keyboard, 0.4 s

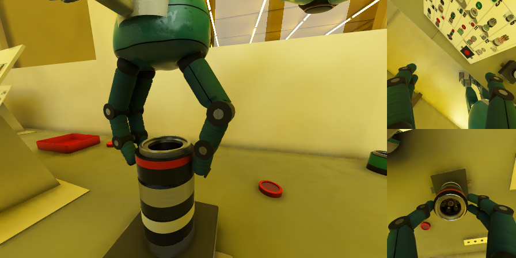R -29 56 131, 0 100 0, -91 0 41, 61, tips 0 -41 146, 12 38 146, -12 38 147. L -404 -117 8, -10 97 22, 92 0 40, 126, tips 0 75 145, 12 -74 147, -12 -74 147. Base. Camera 191, 0 22 98, 100 0 0

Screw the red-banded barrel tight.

R> q45 x1
